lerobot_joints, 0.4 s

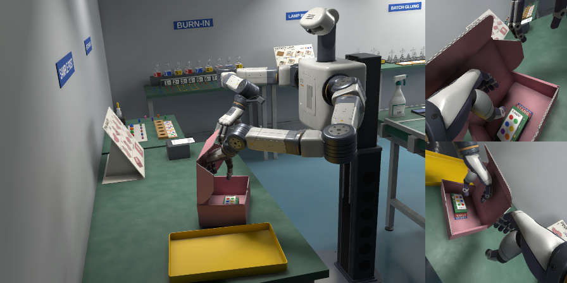R joints 91 27 -91 123 53 -78 76, 463 16 1008, 3 1 -100, 91 41 3, 57, tips 15 11 124, 21 83 125, 4 82 126, -13 82 122, -27 85 109. L joints 65 59 -72 103 94 -47 -11, 544 178 945, -5 -21 -98, -65 75 -13, 50, tips 15 -14 124, 21 -79 126, 4 -79 126, -13 -79 122, -28 -82 109. Torso joints 702. Base. Camera 815 1592 1544, -16 -94 -31, -98 19 -7
{"right_j1.pos": 90.8, "right_j2.pos": 27.4, "right_j3.pos": -91.3, "right_j4.pos": 123.3, "right_j5.pos": 52.6, "right_j6.pos": -77.6, "right_j7.pos": 76.0, "right_grip.pos": 59, "right_thumb_x.pos": 14.9, "right_thumb_y.pos": 10.9, "right_thumb_z.pos": 124.2, "right_index_x.pos": 21.4, "right_index_y.pos": 82.6, "right_index_z.pos": 125.0, "right_middle_x.pos": 3.6, "right_middle_y.pos": 82.2, "right_middle_z.pos": 125.8, "right_ring_x.pos": -12.8, "right_ring_y.pos": 82.5, "right_ring_z.pos": 121.5, "right_little_x.pos": -27.3, "right_little_y.pos": 85.1, "right_little_z.pos": 109.4, "left_j1.pos": 65.1, "left_j2.pos": 58.8, "left_j3.pos": -71.8, "left_j4.pos": 102.9, "left_j5.pos": 94.5, "left_j6.pos": -47.1, "left_j7.pos": -11.4, "left_grip.pos": 52, "left_thumb_x.pos": 14.6, "left_thumb_y.pos": -13.9, "left_thumb_z.pos": 123.9, "left_index_x.pos": 20.7, "left_index_y.pos": -79.0, "left_index_z.pos": 125.6, "left_middle_x.pos": 4.1, "left_middle_y.pos": -79.3, "left_middle_z.pos": 125.6, "left_ring_x.pos": -12.5, "left_ring_y.pos": -79.4, "left_ring_z.pos": 121.7, "left_little_x.pos": -27.7, "left_little_y.pos": -81.5, "left_little_z.pos": 109.2, "t1.pos": 702.0, "forward.pos": 0.0, "left.pos": 0.0, "turn_left.pos": 0.0}

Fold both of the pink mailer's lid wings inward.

{"right_j1.pos": 90.7, "right_j2.pos": 27.5, "right_j3.pos": -91.2, "right_j4.pos": 123.3, "right_j5.pos": 52.6, "right_j6.pos": -77.5, "right_j7.pos": 75.9, "right_grip.pos": 59, "right_thumb_x.pos": 15.2, "right_thumb_y.pos": 11.0, "right_thumb_z.pos": 123.9, "right_index_x.pos": 21.5, "right_index_y.pos": 81.9, "right_index_z.pos": 125.0, "right_middle_x.pos": 3.7, "right_middle_y.pos": 82.2, "right_middle_z.pos": 125.8, "right_ring_x.pos": -12.8, "right_ring_y.pos": 82.1, "right_ring_z.pos": 121.6, "right_little_x.pos": -27.3, "right_little_y.pos": 85.0, "right_little_z.pos": 109.4, "left_j1.pos": 67.2, "left_j2.pos": 49.3, "left_j3.pos": -72.0, "left_j4.pos": 90.8, "left_j5.pos": 102.7, "left_j6.pos": -54.9, "left_j7.pos": -36.6, "left_grip.pos": 52, "left_thumb_x.pos": 14.7, "left_thumb_y.pos": -14.6, "left_thumb_z.pos": 124.2, "left_index_x.pos": 21.3, "left_index_y.pos": -79.3, "left_index_z.pos": 125.8, "left_middle_x.pos": 4.1, "left_middle_y.pos": -79.3, "left_middle_z.pos": 125.6, "left_ring_x.pos": -12.5, "left_ring_y.pos": -80.7, "left_ring_z.pos": 121.7, "left_little_x.pos": -27.8, "left_little_y.pos": -81.0, "left_little_z.pos": 109.4, "t1.pos": 702.1, "forward.pos": 0.0, "left.pos": 0.0, "turn_left.pos": 0.0}
